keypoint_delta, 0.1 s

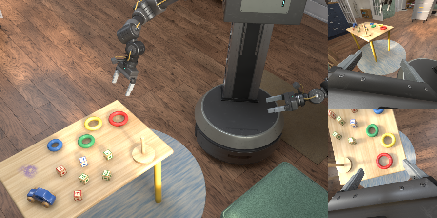R -214 1228 1419, -37 89 -28, -61 0 80, 110. L 496 1252 1314, -94 33 7, 18 31 93, 110. Camera 1896, 0 70 72, 100 0 0

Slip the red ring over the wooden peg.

R500520500499501499500501499 L500521500500499500500499500
